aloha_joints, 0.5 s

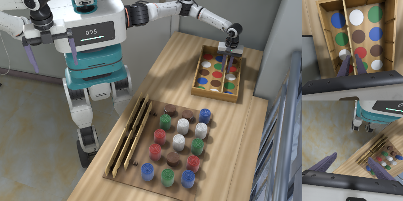R joints 149 34 -110 95 -41 102 -122, 361 -160 1247, 0 0 -100, 1 100 0, 128. L joints 117 118 -119 80 -101 83 -68, 173 708 836, 0 0 -100, -55 -84 0, 22. Torso joints 378. Base. Camera 1249 -84 1935, -65 21 -73, 31 95 0
[2.035, 2.058, -2.075, 1.392, -1.765, 1.447, -1.181, 0.17, 2.606, 0.591, -1.925, 1.658, -0.723, 1.779, -2.125, 1.00, 0.378, 0.000, 0.000, 0.000]

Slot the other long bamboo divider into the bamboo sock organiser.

[2.023, 2.051, -1.881, 1.652, -1.767, 1.684, -0.958, 0.17, 2.605, 0.591, -1.926, 1.661, -0.723, 1.777, -2.124, 1.00, 0.378, 0.000, 0.000, 0.000]
